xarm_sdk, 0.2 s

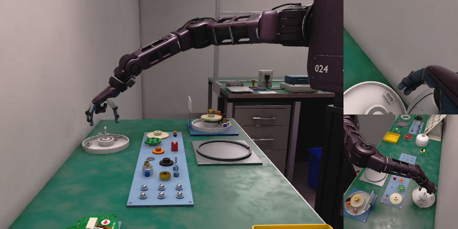R 532 -490 86, -1 1 -100, 97 -22 -1, 67, tips 13 0 104, 20 79 105, 5 79 105, -9 34 56, -18 33 50. Base. Camera 724 410 332, -42 -87 -24, -90 44 -1
arm.set_servo_cartesian([532.2, -490.3, 86.4, -179.3, -0.4, 77.0])
arm.set_gripper_position(704)
arm.move_thumb(12.8, -0.4, 104.3)
arm.move_index(19.7, 78.9, 105.4)
arm.move_middle(5.2, 79.1, 105.3)
arm.move_ring(-8.6, 33.7, 55.8)
arm.move_little(-17.7, 32.5, 50.4)
base.move(0.0, 0.0, 0.0)

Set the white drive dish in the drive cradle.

arm.set_servo_cartesian([532.2, -493.5, 85.4, -179.7, -0.3, 81.5])
arm.move_thumb(12.6, 0.4, 104.2)
arm.move_middle(5.2, 79.0, 105.3)
arm.move_ring(-8.7, 33.7, 56.0)
arm.move_little(-17.7, 32.3, 50.7)
